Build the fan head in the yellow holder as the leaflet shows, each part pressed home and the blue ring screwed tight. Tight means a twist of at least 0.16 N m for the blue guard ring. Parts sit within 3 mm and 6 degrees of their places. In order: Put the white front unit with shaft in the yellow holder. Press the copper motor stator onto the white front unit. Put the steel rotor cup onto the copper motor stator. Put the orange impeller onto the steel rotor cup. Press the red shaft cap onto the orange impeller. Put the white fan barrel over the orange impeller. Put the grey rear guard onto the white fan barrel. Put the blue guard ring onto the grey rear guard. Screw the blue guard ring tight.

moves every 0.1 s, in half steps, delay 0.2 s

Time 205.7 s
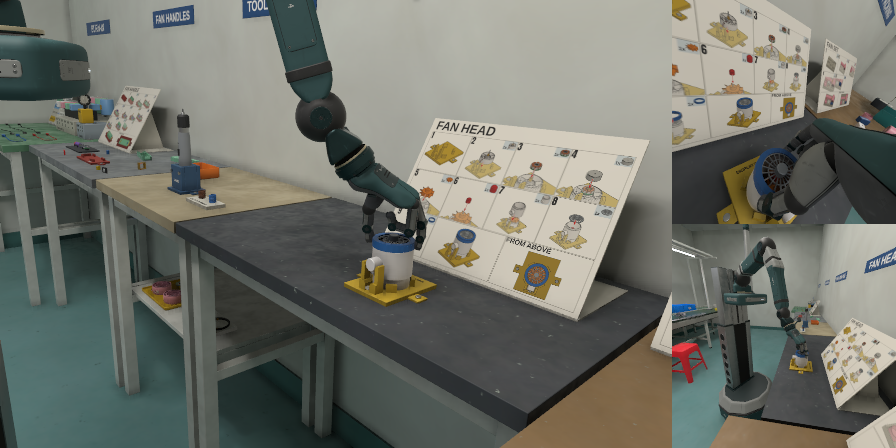C517 R529565452509595531593503463043t515508625i515587626m507543569e464434442

Ri501485499m500500497
R497502499500500500500
hold
Rm500501498
Rt500511500i500490500
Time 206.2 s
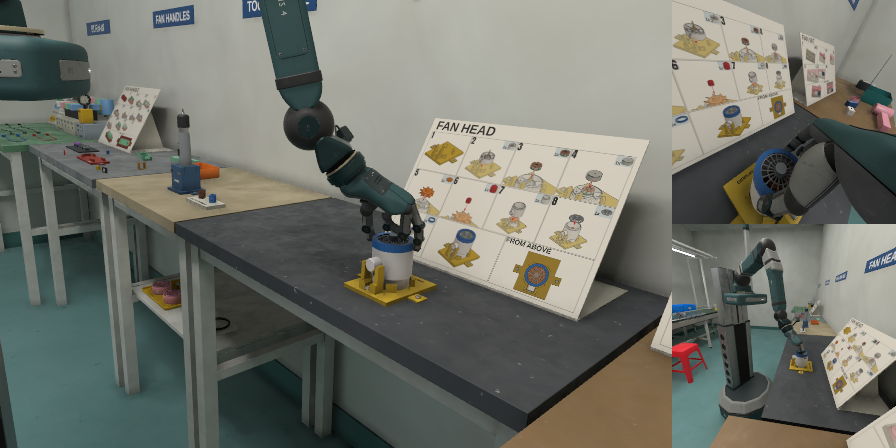C517 R529565452517591538588503452043t515507624i515587625m507543565e464435442

R501502502498498501500t500504500i500497500m499500500
R501502502493492503500t500499500i500501500m500499501
R503500503482478509500t500497500i500503500
R505498507468462512500t499495500i500505500
R506496511456442513500t500494500i500505500m500500505
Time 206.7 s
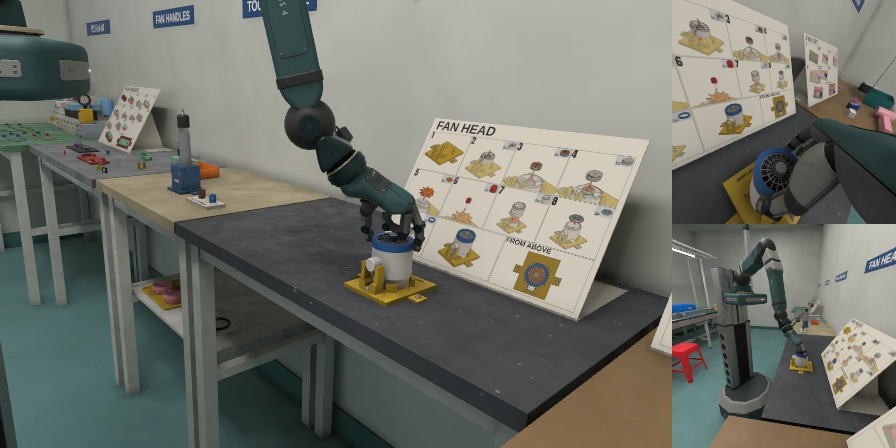C517 R529565452514593535590503456045t516506624i516588625m506544564e464435442

R504494511448426509500t500496500i500503500m500500506
R502496512445418502500t500499500m500500506
R500498511444418493500m500500505
R495500510445418485500m500500504
R492502512447424478500
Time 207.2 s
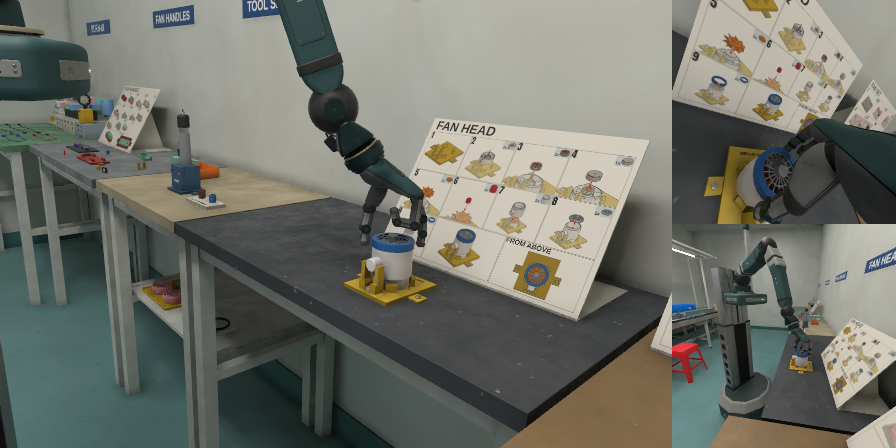C517 R529565452499600493599502515053t515501624i515593625m507543571e463433445

R493502509455440477500
R493502505467458480500
R496502501482478487500
hold
hold
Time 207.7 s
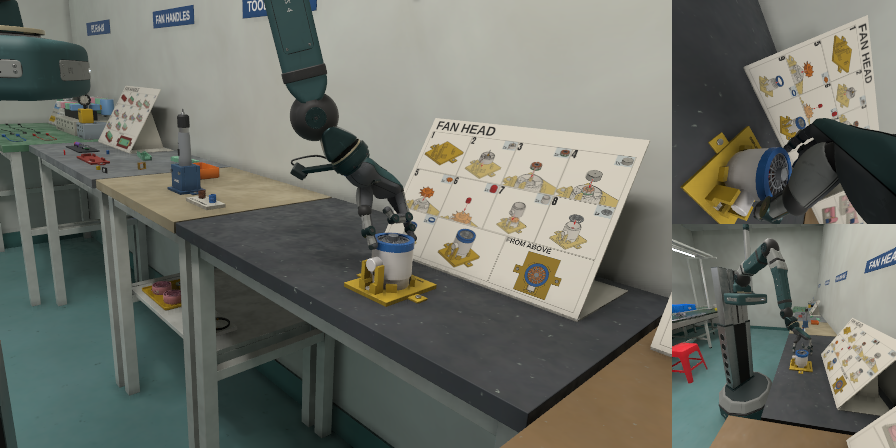C517 R529565453528588461577503564052t515501624i515593625m506543574e463433449

hold
Rt500505500i499495500
hold
Rt500505500i500495500
Rt500499500i500495500
Ri500499500
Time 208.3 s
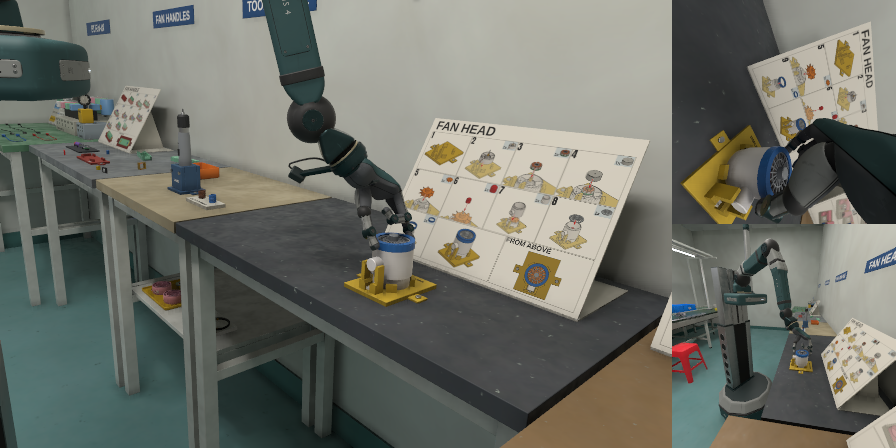C517 R529565453530587461576503565047t515504624i515589625m506543574e463434449

Rt500508500i500493500m500500499
Rt501518500i501486500m500500497
Rt501524498i502478498
Rm500500497
Rt501522498i502477498m500500497
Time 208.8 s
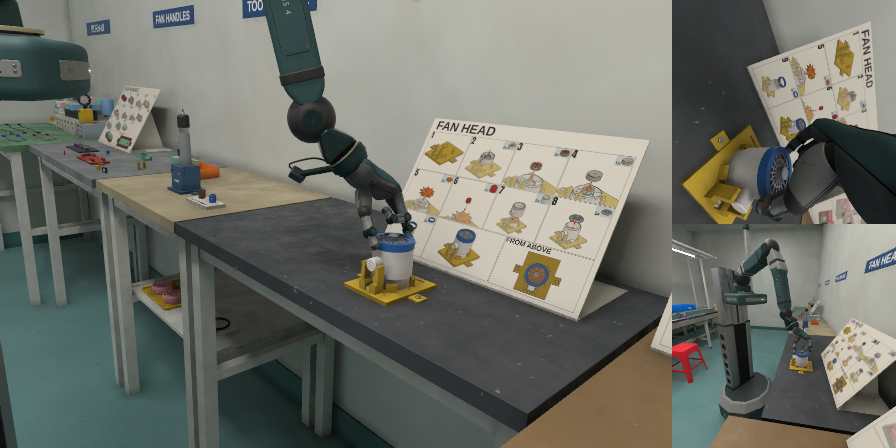C517 R529565453530587461576503565043t515507625i515586625m507543571e463434449

Rm500500497
Rm500500497
Rm500500497
R502500499508510505500
R505500496523530517500m500500497
R505500496524532519500
R504500499513518512500
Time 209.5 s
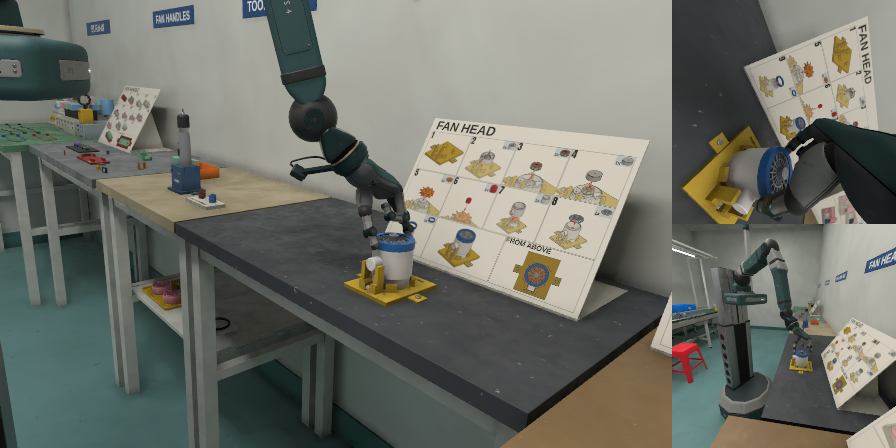C517 R529565453525590464580502560043t515507624i515586625m507543566e463434449

Rm500501498
hold
hold
R501502497515520505500
R504500494526538512500
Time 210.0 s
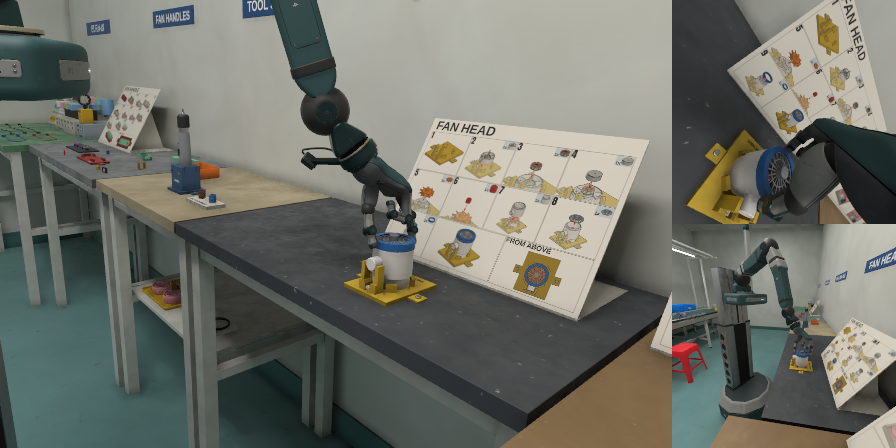C517 R529565453514594470586503551044t515507624i515586625m507544563e463433448

R502500495519528510500
R501502497508512505500
Rt504522498m500501500
R499502498500500500500
hold
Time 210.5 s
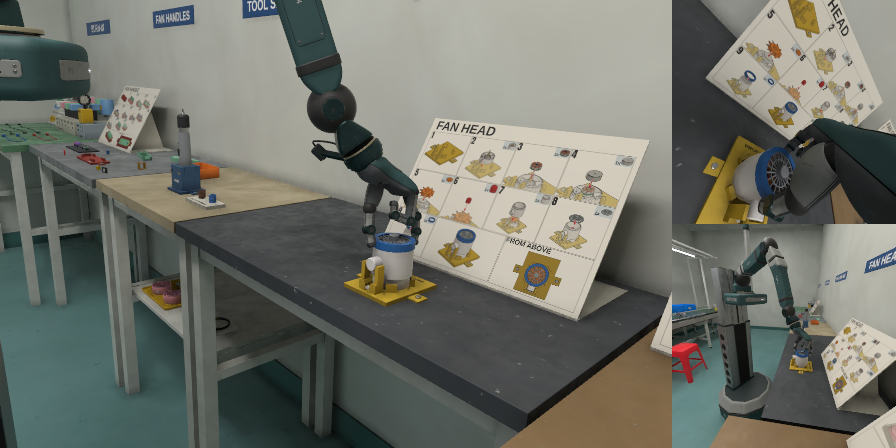C517 R529565453504598481594503534043t513507624i516586625m507544563e463433447

hold
R500502496510516505500t506522498
R502502495518528508500
R502502495515522505500
hold
